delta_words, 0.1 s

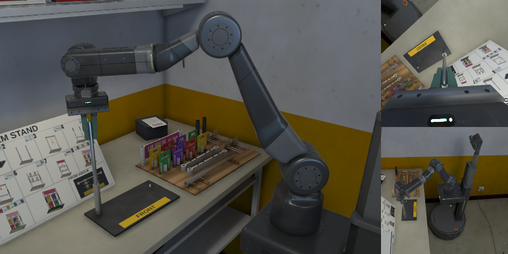R -284 423 949, 0 100 0, -93 0 -37, 12. Base. Camera 708, 0 38 92, 100 -1 0

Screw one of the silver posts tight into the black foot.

R up 1 near 1 cw 25 close 11 B500500500
